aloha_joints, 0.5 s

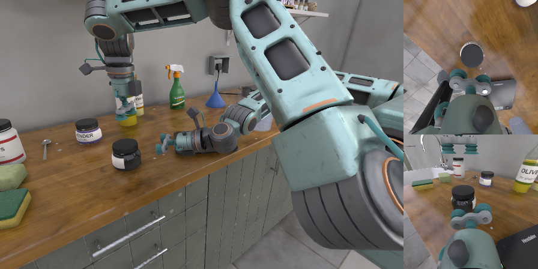R joints 96 -5 70 94 7 53 99, 553 250 76, 72 65 -22, 69 -67 27, 40. L joints 134 -11 -46 76 -68 -49 -109, 598 325 168, 0 0 -100, 63 -77 0, 40. Torso joints 629. Camera 20 504 392, 71 -55 -44, -60 -80 2
[2.331, -0.185, -0.796, 1.330, -1.185, -0.855, -1.902, 1.00, 1.668, -0.091, 1.226, 1.637, 0.129, 0.919, 1.736, 1.00, 0.629]

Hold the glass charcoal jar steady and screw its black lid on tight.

[2.357, -0.183, -0.778, 1.350, -1.166, -0.876, -1.917, 1.00, 1.673, -0.080, 1.240, 1.661, 0.148, 0.930, 1.742, 1.00, 0.629]
